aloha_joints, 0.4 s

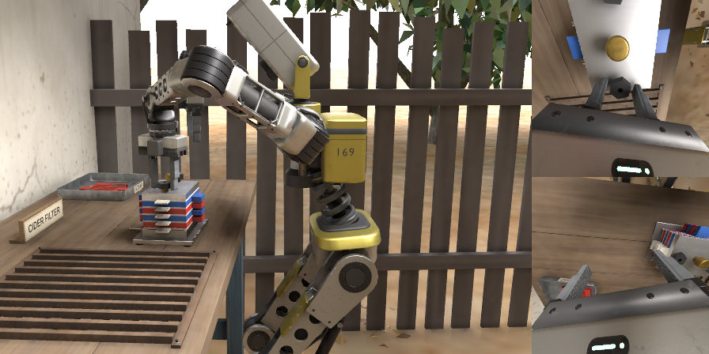R joints 121 44 -91 117 119 -98 61, 337 -146 232, 0 0 -100, -24 97 0, 110. L joints 129 35 -120 113 118 -74 132, 383 128 148, 0 0 -100, -91 41 0, 44. Torso joints 339. Base. Camera 164 1500 461, -2 -98 -21, -100 2 0
[2.255, 0.603, -2.091, 1.971, 2.062, -1.298, 2.304, 0.40, 2.112, 0.770, -1.585, 2.039, 2.081, -1.713, 1.064, 1.00, 0.339, 0.000, 0.000, 0.000]

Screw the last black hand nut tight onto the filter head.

[2.258, 0.601, -2.094, 1.971, 2.064, -1.296, 2.347, 0.04, 2.112, 0.770, -1.585, 2.039, 2.081, -1.712, 1.064, 1.00, 0.339, 0.000, 0.000, 0.000]
